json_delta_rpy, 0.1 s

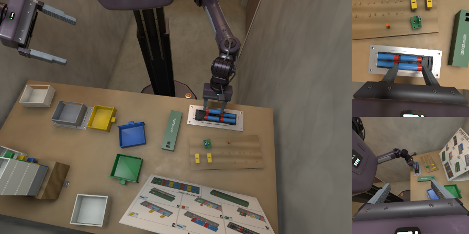R 299 -173 449, 1 81 -59, 97 -14 -19, 110. L 338 259 59, 31 -6 -95, -20 -98 0, 64. Base. Camera 692 113 806, -40 -3 -92, 4 100 -5

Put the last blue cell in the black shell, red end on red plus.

{"left": {"position": {"x": -0.2, "y": 0.8, "z": -3.9}, "grip": 0.54}}
